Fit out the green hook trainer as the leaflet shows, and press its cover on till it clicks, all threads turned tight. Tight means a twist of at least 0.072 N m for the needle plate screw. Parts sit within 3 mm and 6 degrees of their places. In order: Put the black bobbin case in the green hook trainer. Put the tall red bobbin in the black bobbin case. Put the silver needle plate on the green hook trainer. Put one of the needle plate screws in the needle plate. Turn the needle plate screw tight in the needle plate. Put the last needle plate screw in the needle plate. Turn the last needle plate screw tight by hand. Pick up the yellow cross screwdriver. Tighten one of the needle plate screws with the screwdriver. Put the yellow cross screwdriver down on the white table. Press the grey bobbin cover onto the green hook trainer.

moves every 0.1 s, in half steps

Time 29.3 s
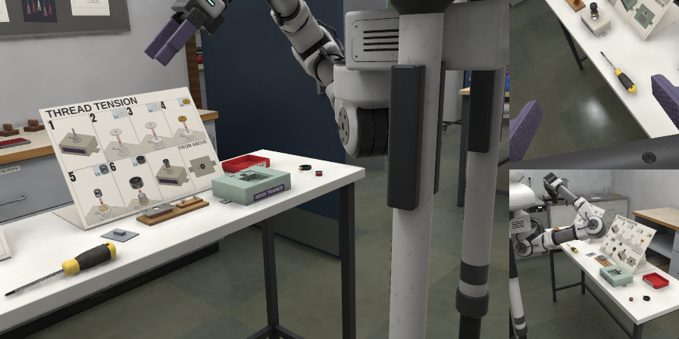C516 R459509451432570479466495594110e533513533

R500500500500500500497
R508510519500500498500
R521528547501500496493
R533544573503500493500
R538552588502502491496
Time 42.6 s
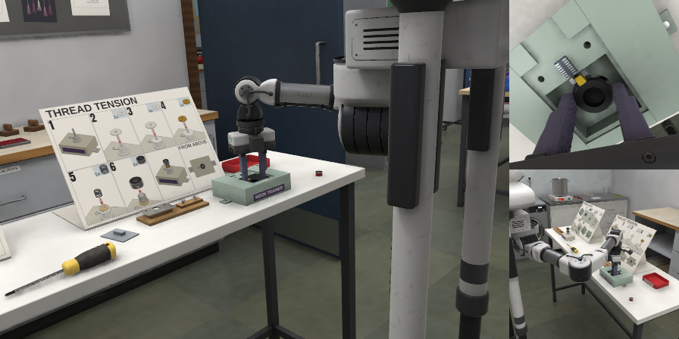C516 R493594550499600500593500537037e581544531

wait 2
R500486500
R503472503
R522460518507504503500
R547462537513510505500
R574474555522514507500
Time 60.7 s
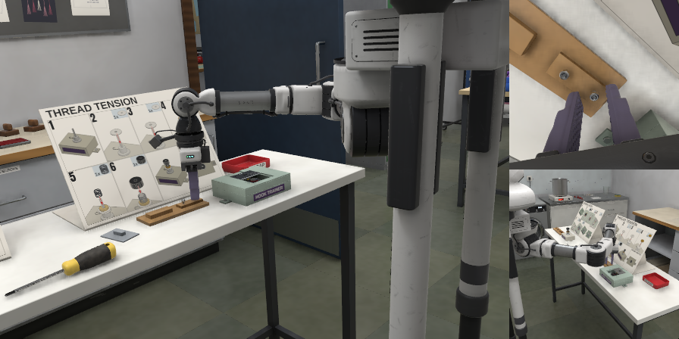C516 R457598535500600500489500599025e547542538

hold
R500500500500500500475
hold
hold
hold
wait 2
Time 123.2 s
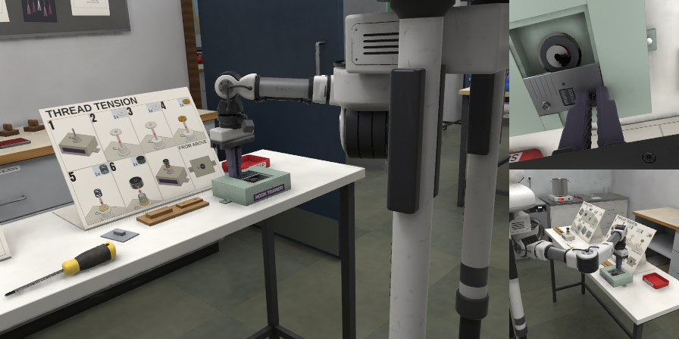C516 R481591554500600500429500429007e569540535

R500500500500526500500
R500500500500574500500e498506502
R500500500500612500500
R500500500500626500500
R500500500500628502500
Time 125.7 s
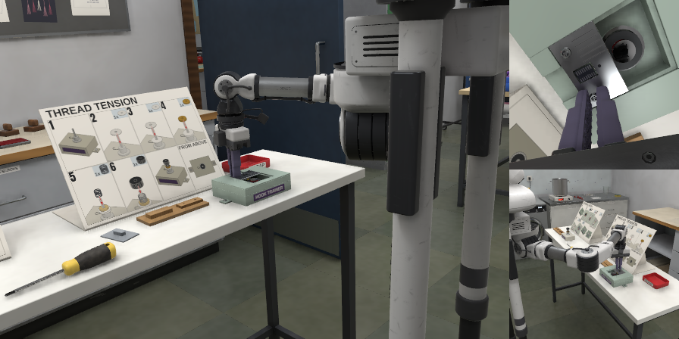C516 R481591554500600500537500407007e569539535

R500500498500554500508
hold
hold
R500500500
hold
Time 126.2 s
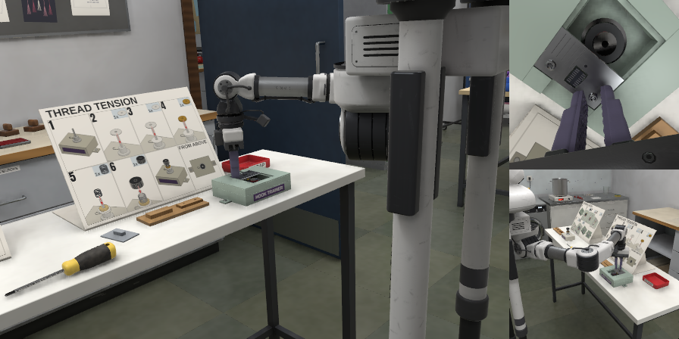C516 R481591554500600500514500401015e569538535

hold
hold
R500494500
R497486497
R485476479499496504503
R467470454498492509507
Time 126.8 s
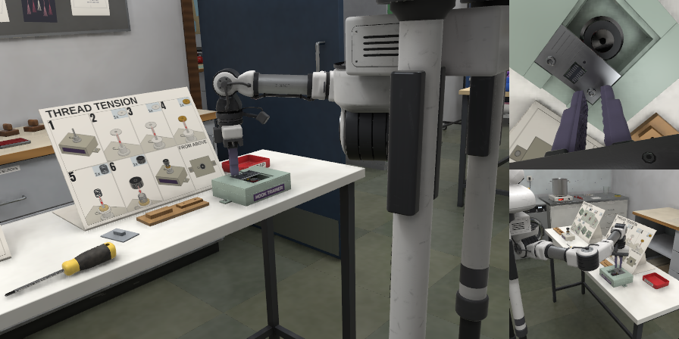C516 R480589553499600500515500401015e568537535

R449474429497486513500
R438482413497484515511
R432488405496482517500
R431488403496482517505e465522508
R432486405494482518500e464492506
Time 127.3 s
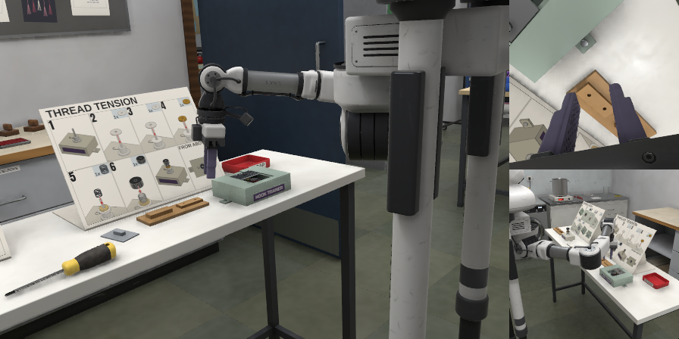C516 R465584531487599496528500404031e562539537

R432486405494480518504e467422499
R431486403494480518500e463384492
R433484402494482518505e456394487
R431484403491482516500e448422487
R431484403491482516504e444442488
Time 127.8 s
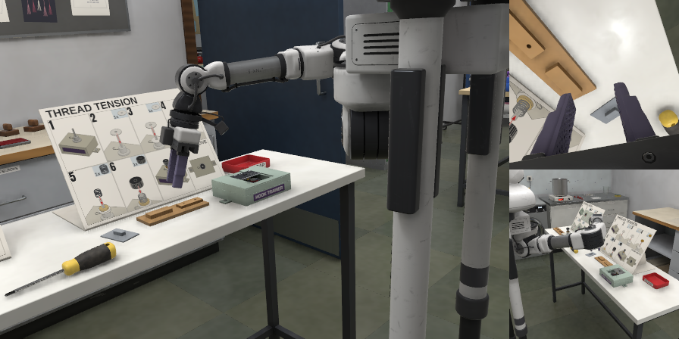C516 R448580507474596488543500410040e551518535

R433484402491482516500e440456487
R433486402491482516504e436468488
R433490402489480517500e432480489
R433496402489480517500e430494491
R433504402489482515500e426510492
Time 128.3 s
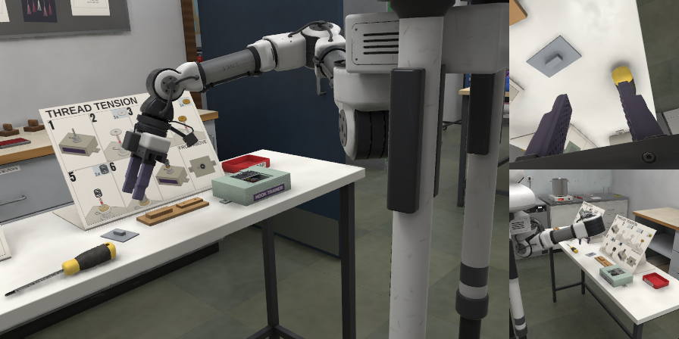C516 R432577482464590475558500418048e534511532

R436508404489482515500e426520492
R444514416490484512500
R454516430492486512500
R464514451493490508500
R476510466495494505500
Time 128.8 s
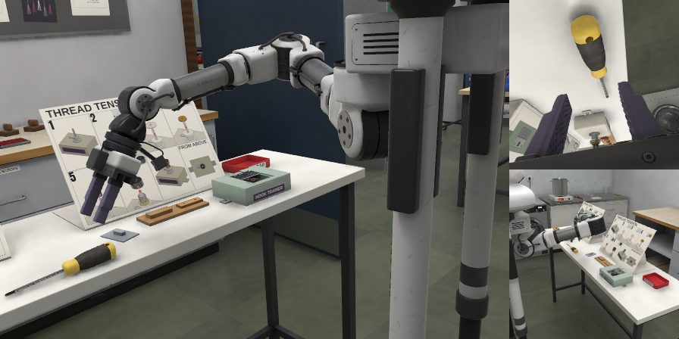C516 R419581462460584463568500426048e518516530

R488506484
hold
hold
R500500500
hold
R500514500
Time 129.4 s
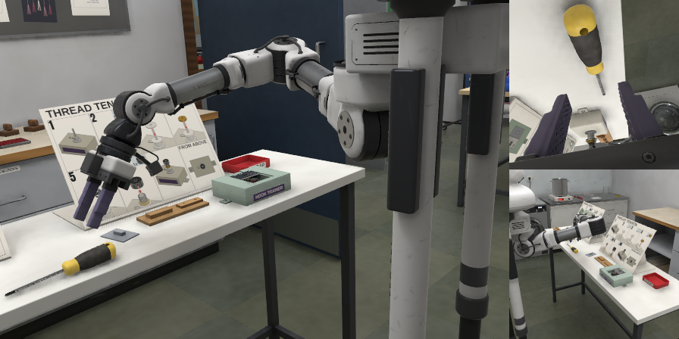C516 R417581460459583462568500427048e516517529

R503540503
R505562505
R505572505e495520503
R503566503e492510500
R502552502e489498494
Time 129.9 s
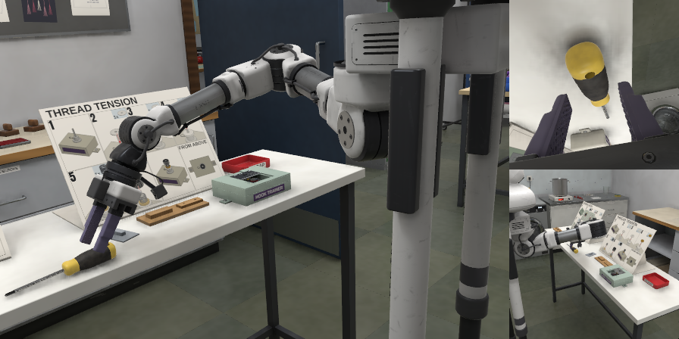C516 R418595461460583462568500427048e515521530

R500534502e490492494
R500520500e493494495
Re498496498
R500502500
hold
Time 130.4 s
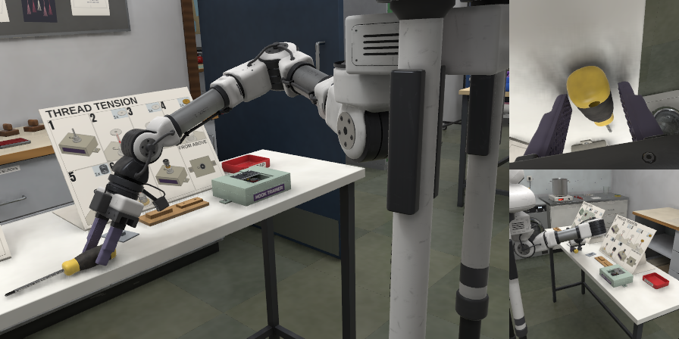C516 R418600461459583462568500427048e513520529

R500502500500500500460
R500500500500500500460
R500500500500500500460
R500500500500500500460
hold
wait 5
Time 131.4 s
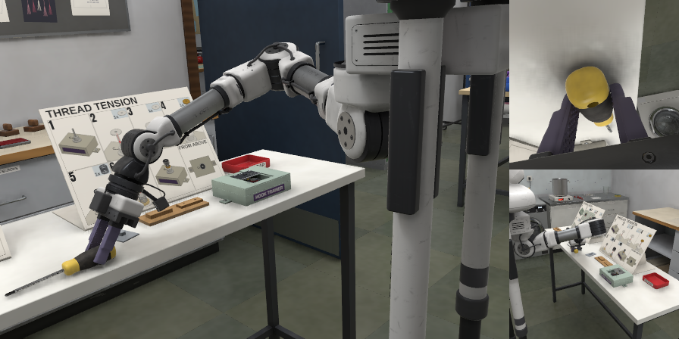C516 R418600461459583462568500427032e513520529

R497468503502496500500
R492434508503490497500
R482406520508482492500
R478404531514474489500
R481412551517464486500
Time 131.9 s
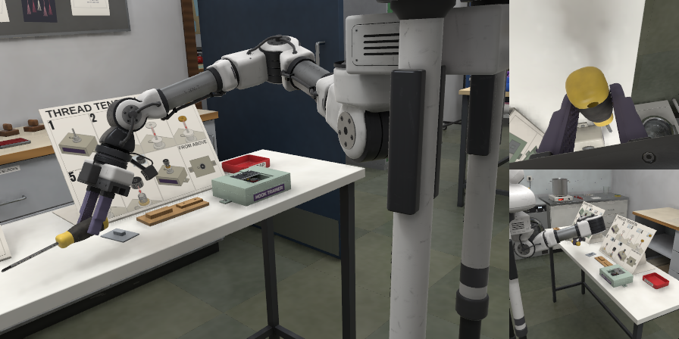C516 R415585465468587463576500435032e512516527

R489424572521460485500
R498438591523456485500
R504448600526454488500
R506458599528454490500
R507462595531454491500
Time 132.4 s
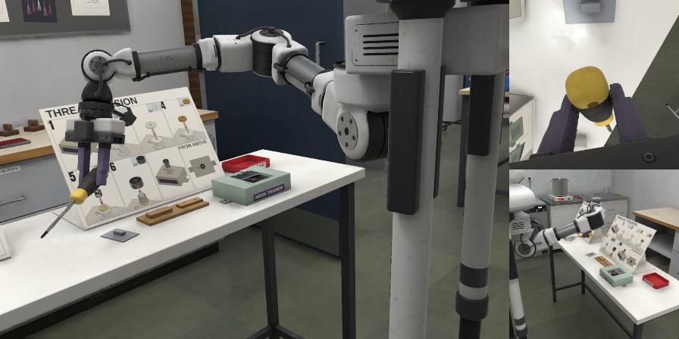C516 R414569487491596474595501469032e507511523

R509462586531454493500
R510464580532454495500e492490492
R513464575533454499500e500500500
R515468568531454501500e511494504
R520468563532454505500e528478506
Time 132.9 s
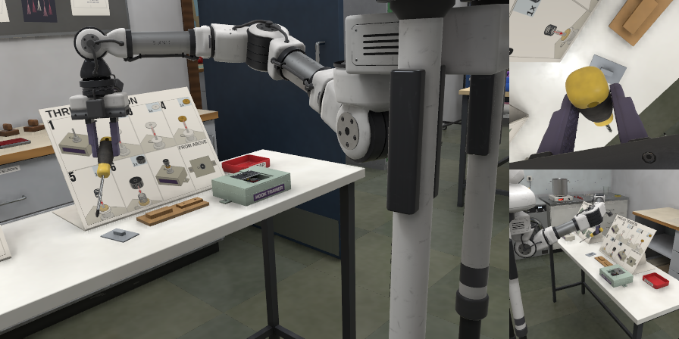C516 R417560506499600498599501510032e506508521

R527468556532454505500e540486514
R532470550530454508500e550500524
R537472547529454510500e563502527
R543472546527454512500e577512534
R551474544526454515500e590520535
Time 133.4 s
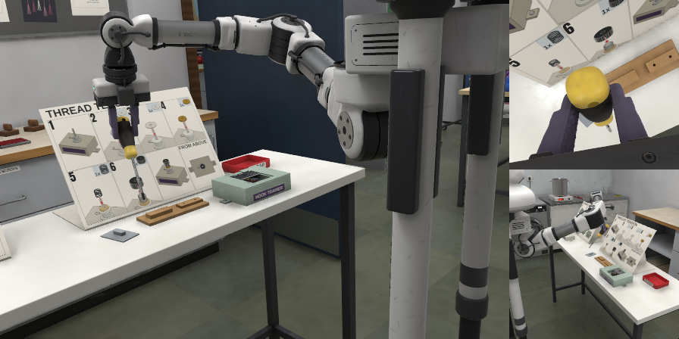C516 R425553519487597522587501550032e520507527

R557476545524454517500e606518534
R565478543522454518500
R571478544521454520500
R578482546519456522500
R585486549515456523500e656552502
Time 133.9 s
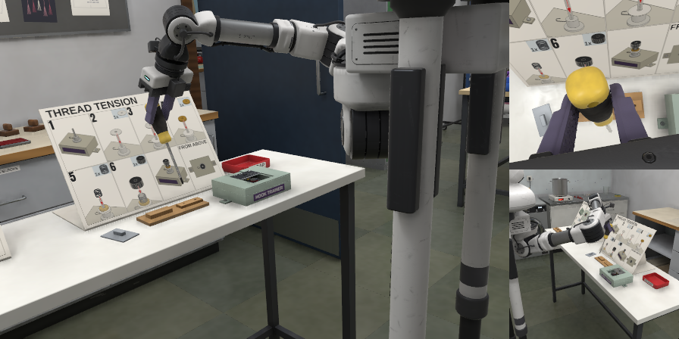C516 R442547530459586530560501580032e552514534

R589490552513454524500e657568490
R592494553511456524500
R590500556510458525500
R588506556509460523500
R584510555507462523500
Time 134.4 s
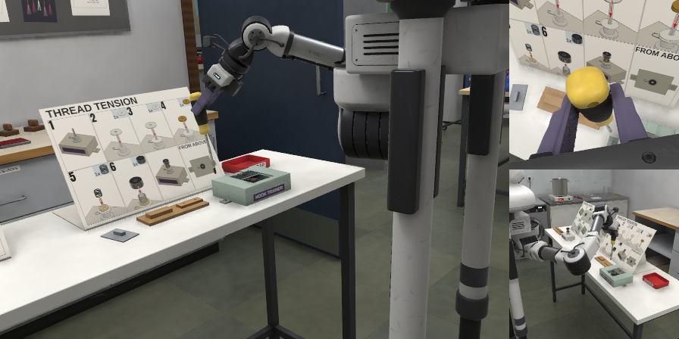C516 R465546544433572517526501597032e587537528

R575512551504466520500
R563512545502472516500
R544508533501480512500
R530506522502486508500
R515504511
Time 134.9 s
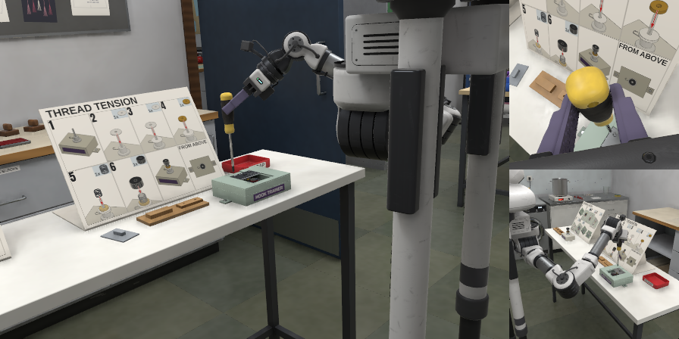C516 R479548554421561502504501600032e597556521

R505502505
hold
hold
hold
R500506498
R500512498
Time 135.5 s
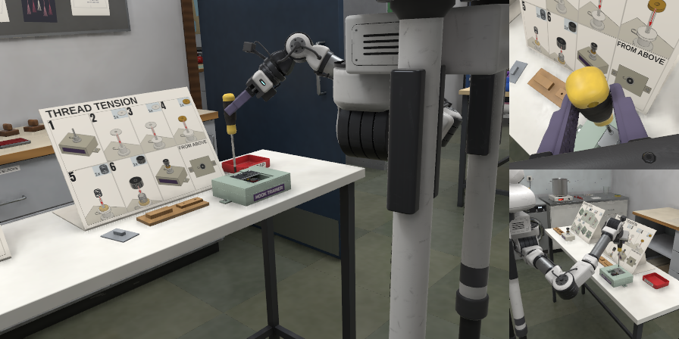C516 R479549554421561502503501600032e597556521

R500514500
R500512500
R500512500
R500512500
R500512500
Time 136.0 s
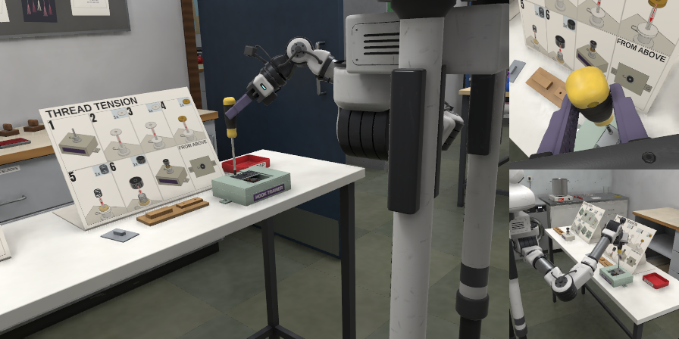C516 R480551554420560502503500600032e598559520

hold
hold
R497510503498516498500
R497510505498532498500
R497508503500540498500
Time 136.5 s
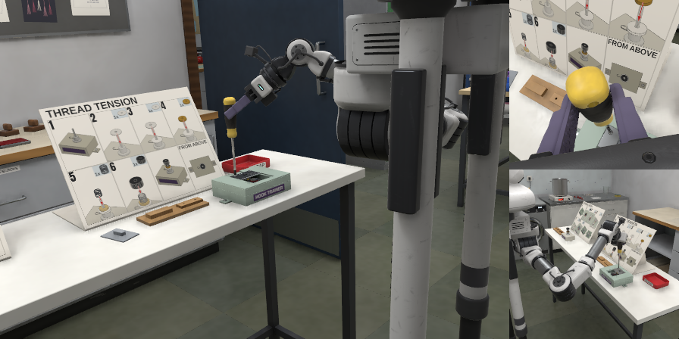C516 R480551555421560513517501599032e600557519

R497508503500540498500
R498508502500540498500
R499508504498542498500
R499508504498542498500
R498508502498542498500e489478513
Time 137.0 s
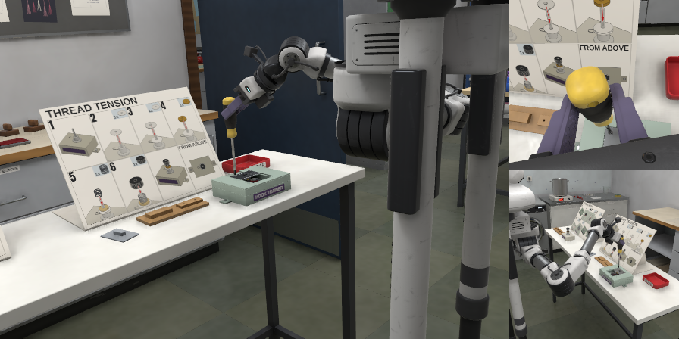C516 R480551555431561540550501586032e602550519

R498508502500540498500e483478516
R498508502498542498500
R501508504498542500500
R500508502498542500500
R500506502498542500500
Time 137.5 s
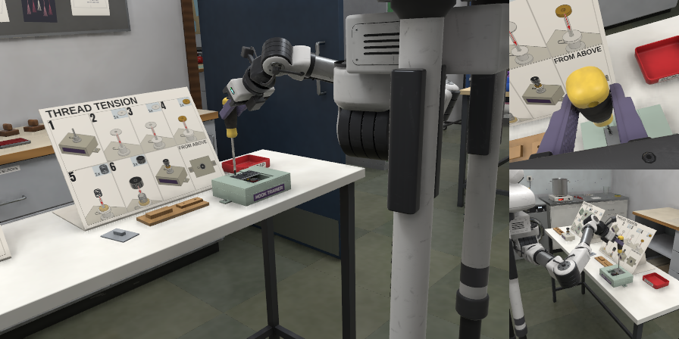C516 R480551556450561561578501563032e596543523

R498506502498542500500
R498506502498540500500
R500504500498540500500
R500504500498542502500
R500504500498542502500
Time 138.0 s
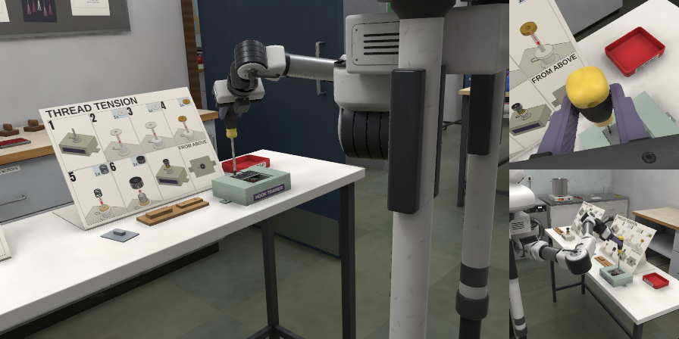C516 R480551556475561575595500532032e583534530

R500504500498542502500e442444517
R500504500498542502500e448418507
R500504500497542503500e444406498
R500504500497542503500e441416495
R500504498499542504500e438434495
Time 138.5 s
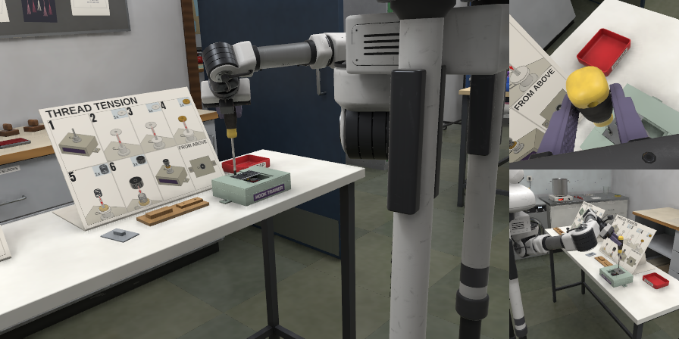C516 R481551556503561579600499497032e569515532

R500504498499540504500e439444493
R498500500500496500500e508504500
Re532532505
hold
hold
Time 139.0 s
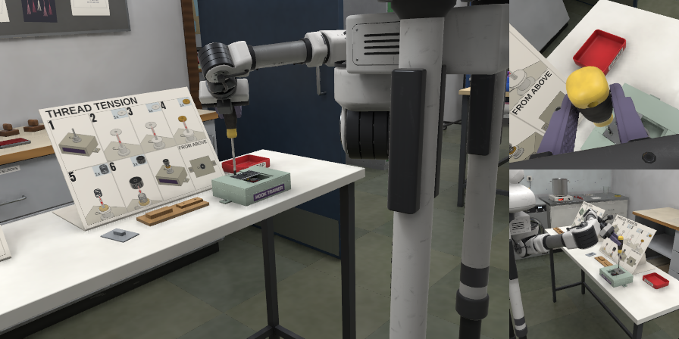C516 R481551556504561579600499495032e566513532

R500500500500500500500
R500500500500496500500
R503490503498480500500
R503478505500458500500
R508478508500442500500
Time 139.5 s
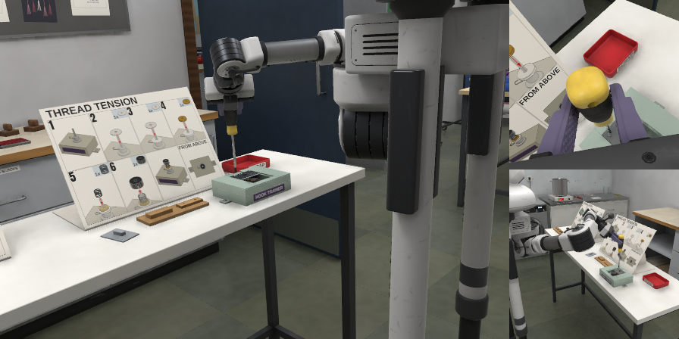C516 R481549557489561578599499514032e573514530

R510488510500436500500
R511496512500434500500
R510500510500432500500
R511500512500432500500
R513500511500432500500
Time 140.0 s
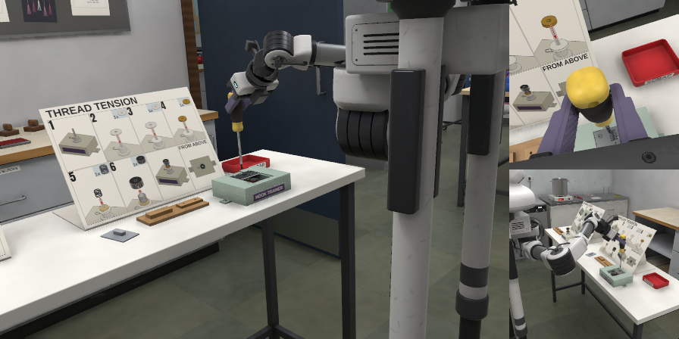C516 R484548560448562559575499566032e600528519

R513500511498432500500
R512500510498432500500
R510500510498432502500
R511500512500432502500
R511502512500436500500
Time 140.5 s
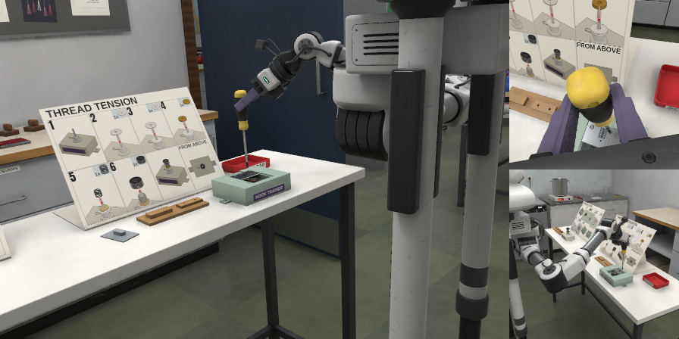C516 R487548562423561519525501597032e608543514

R510502508500442498500
R507500503500460500500
hold
hold
hold
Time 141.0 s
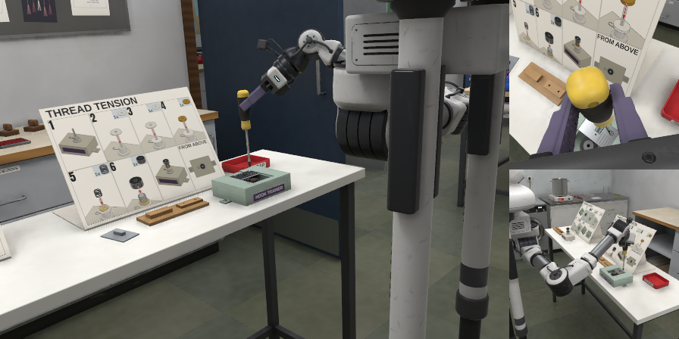C516 R488548563421561502503501600032e603549518

R500508500502500500500
R500514498502500502500
R500514498502500502500
R502512500
R502512500
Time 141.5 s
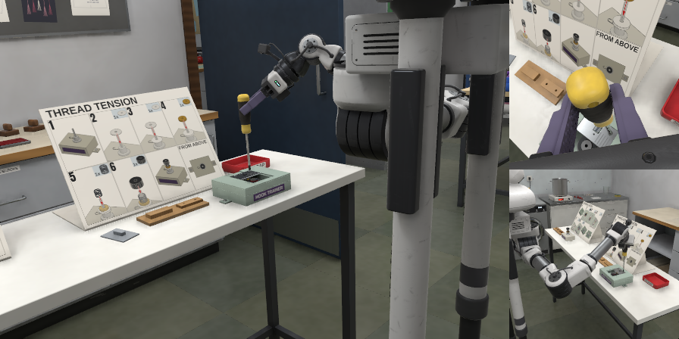C516 R488550563420561502503500600032e604551517

R500514500
hold
hold
hold
R497510503499516496500
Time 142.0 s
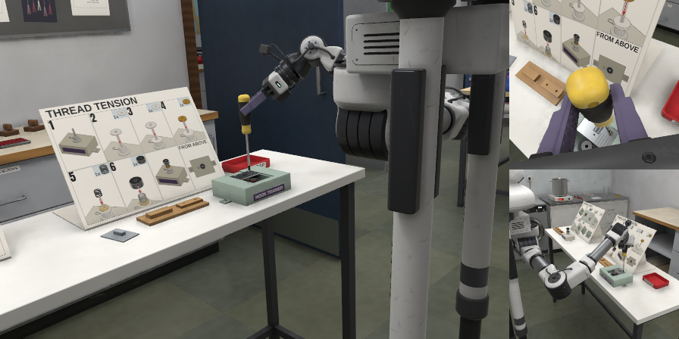C516 R488550563420560503503500600032e604552517

R497510505499530496500
R497508505502538498500
R499508504500540498500
R499508504500540498500
R499508504500540498500
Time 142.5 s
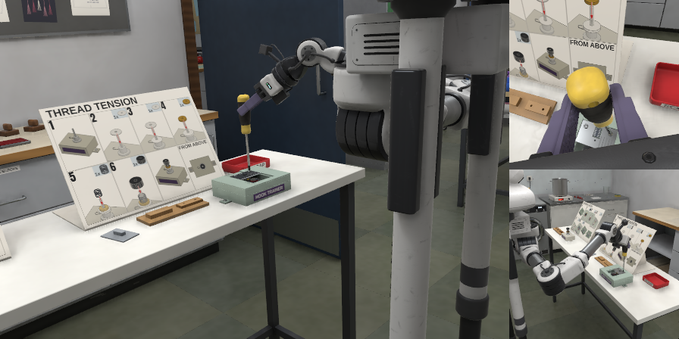C516 R488551563425560529536500593032e610545513

R499508504500540498500
R500508502500540498500
R500508502500540498500
R500508502500540498500
R499508504498540498500
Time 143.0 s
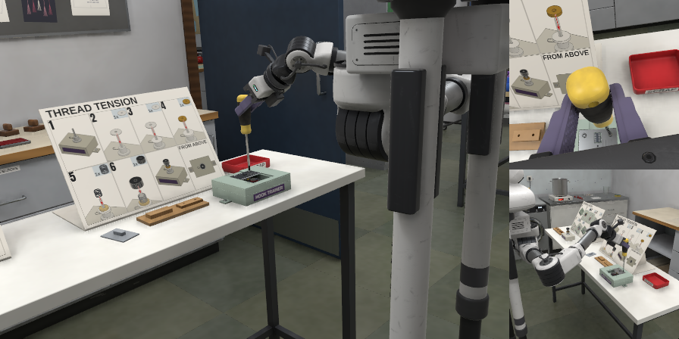C516 R488551564440560553565499576032e610535512

R499508504498540498500
R501508504498540498500
R500506502498540500500
R500506502498540500500
R500506502498540500500
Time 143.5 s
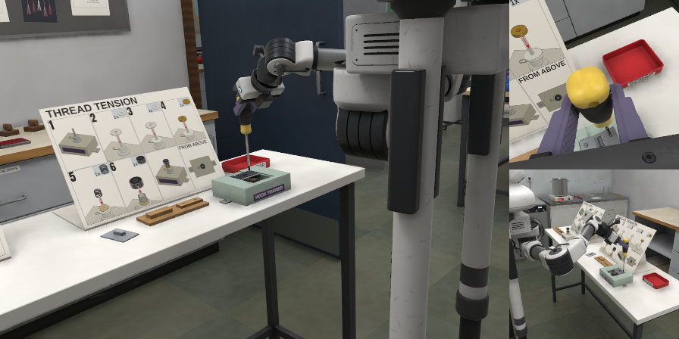C516 R489551564461560570587499549032e602528518

R500506502498540500500
R500506500498540500500
R500506500498540500500
R500506500498540502500
R500506500498540502500
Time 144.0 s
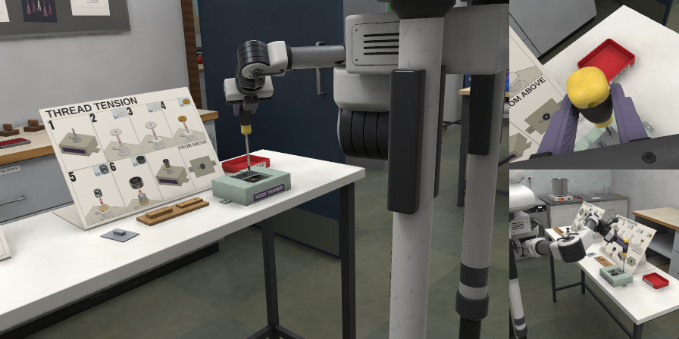C516 R490551565487560579599499517032e588520525

R500504500498538502500
R500504500497538503500
R502504500498540502500e438480518
R500504498498540502500e439466511
R500504498499540504500e440460505
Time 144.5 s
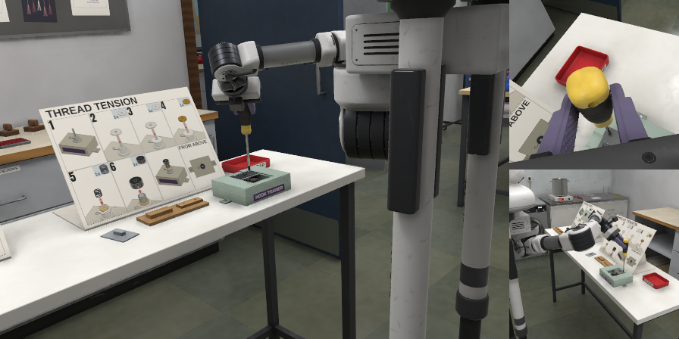C516 R490551565515560579599499483032e572514530

R500504498499540504500
R499504496499540504500e443472502
R499504496499540504500e444468498
R500504498497540505500
R498504498497540505500e448478497
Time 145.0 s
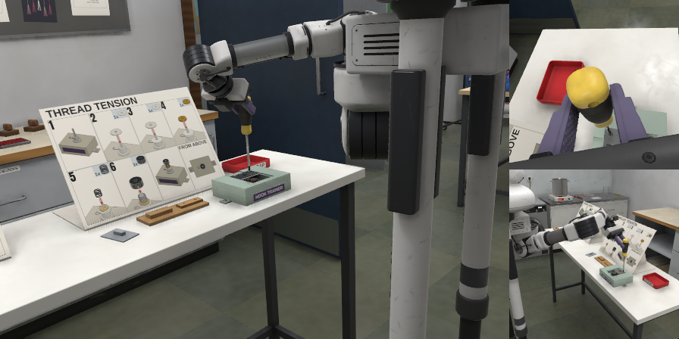C516 R491551565540560569587499451032e558506530

R498504498497540505500e446464489
R497504497499540504500e447456483
R497504497499540504500e449462483
R497504497499540504500e449466483
R497504497499540506500e453472482
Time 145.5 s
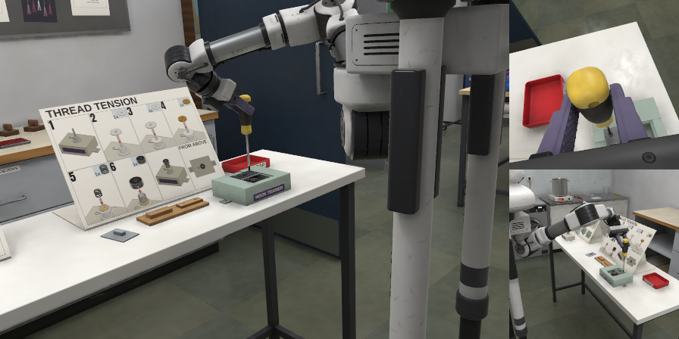C516 R492551565561559553566499425032e544497527

R498500500500490500500e515510505
hold
hold
hold
hold
